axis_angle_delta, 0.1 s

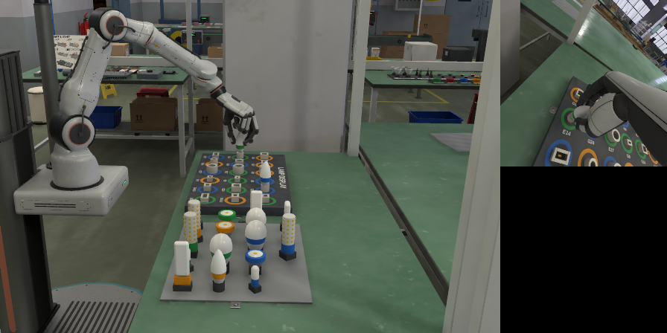R 583 351 97, 0 1 -100, 100 -9 0, 26, tips 21 42 176, 34 89 178, 9 90 177, -15 61 79, -31 59 72. Base. Camera 678 -1632 662, -3 95 -32, 100 3 1

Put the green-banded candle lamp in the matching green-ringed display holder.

position: 0.0 0.0 -0.1; rotation: -0.04 0.00 -1.00 22.8; gripper: 1.2; thumb: 0.2 1.3 -0.3; index: -0.2 -1.0 -0.3; middle: 0.0 -0.6 -0.2; ring: 0.0 0.0 0.0; little: 0.1 0.0 0.0
base: 0.0 0.0 0.0
